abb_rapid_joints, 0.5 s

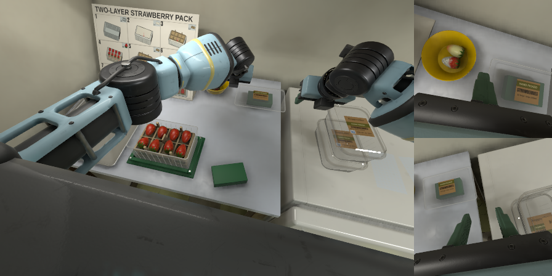R joints 96 38 -76 100 53 -80 58, 606 -183 147, 52 1 -85, 4 -100 1, 48. L joints 99 -1 -90 38 -121 60 51, 734 54 71, 53 3 -85, 6 -100 0, 0. Torso joints 463. Base. Head 14 55. Camera 147 17 520, 56 14 -82, 24 -97 0
T_ROB_R: MoveAbsJ [95.8,38.0,-76.4,99.6,53.4,-80.3,58.3], vmax, fine, tool0;
T_ROB_R: g_MoveTo 48.4;
T_ROB_L: MoveAbsJ [99.2,-1.0,-90.1,37.8,-120.5,59.9,50.6], vmax, fine, tool0;
T_ROB_L: g_MoveTo 0.0;
Set_torso [463.1];
Set_base [0.0,0.0,0.0];
Set_head [14.0,55.0];

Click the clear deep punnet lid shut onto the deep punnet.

T_ROB_R: MoveAbsJ [94.2,23.3,-79.0,63.4,53.7,-63.7,42.4], vmax, fine, tool0;
T_ROB_R: g_MoveTo 0.0;
T_ROB_L: MoveAbsJ [99.2,-0.9,-90.1,37.9,-120.6,59.9,50.6], vmax, fine, tool0;
Set_base [0.0,-0.1,0.0];
